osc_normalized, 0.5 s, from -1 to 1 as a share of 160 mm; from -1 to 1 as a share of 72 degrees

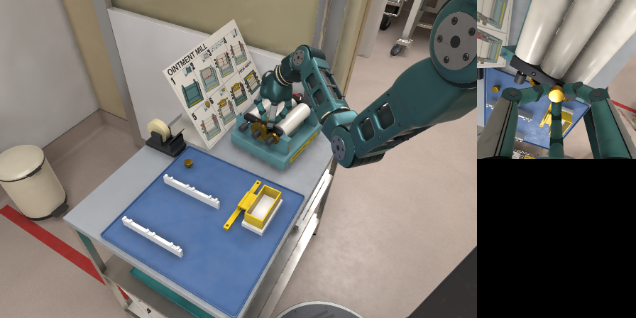R 559 7 159, 3 8 -100, -87 -49 -7, 24, tips 0 -21 152, 18 10 152, -17 10 151. Base. Camera -151 412 825, 64 -27 -72, -39 -92 0

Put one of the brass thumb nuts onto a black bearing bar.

[0.002, 0.003, -0.001, -0.032, -0.071, 0.824, 0.62, 0.000, 0.000, 0.008, 0.018, 0.007, 0.003, -0.003, 0.006, 0.011, 0.000, 0.000, 0.000]
